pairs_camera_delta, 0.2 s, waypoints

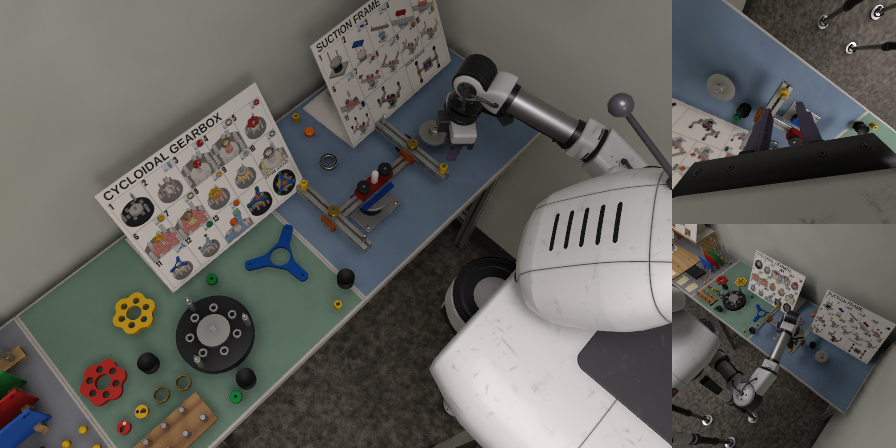R 249 -166 1207, -1 45 89, 2 89 -45, 33. Base. Camera 1227, 1 -45 -89

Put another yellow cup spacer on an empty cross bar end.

position x=+0 y=+1 z=+1 rotation rx=+0.3 ry=-13.1 rz=-26.5 | base forward=+0 left=+0 turn_left=+0.0
